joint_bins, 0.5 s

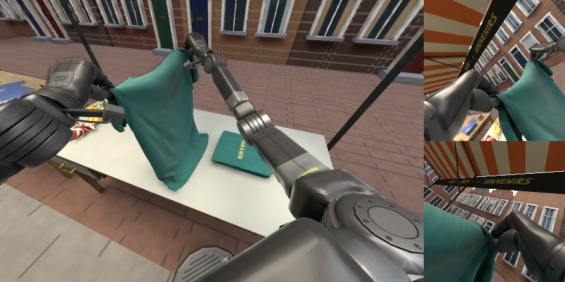R joints 73 16 -21 46 47 -12 -18, 821 -255 1310, 91 12 -41, 40 5 91, 0, tips 15 38 125, 21 50 126, 4 47 126, -12 47 122, -28 49 110. L joints 81 37 -60 128 16 -78 66, 504 61 1311, 76 -20 -62, -60 16 -79, 0, tips 14 -38 125, 22 -51 126, 3 -50 125, -12 -47 122, -28 -49 109. Torso joints 381. Base. Head -25 45. Camera 69 -34 1476, 64 -30 -71, -42 -91 0

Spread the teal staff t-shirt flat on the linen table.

128 126 131 127 123 127 129 1 128 128 128 128 128 128 128 128 128 128 128 128 128 128 128 128 128 128 128 128 128 128 0 128 128 128 128 128 128 128 128 128 128 128 128 128 128 128 128 128 128 128 128 128
